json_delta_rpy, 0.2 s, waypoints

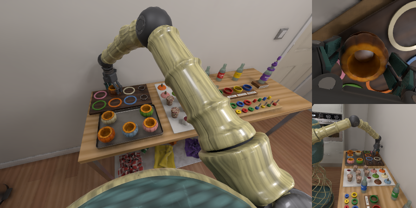R 903 82 53, 0 1 -100, -73 -68 0, 97. Base. Head -16 45. Camera 128 -23 620, 67 -20 -71, -28 -96 0

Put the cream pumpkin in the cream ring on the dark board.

{"arm": {"position": {"x": 0.1, "y": -0.1, "z": 4.9}, "rotation": {"roll": 0.0, "pitch": -0.1, "yaw": 0.0}}}
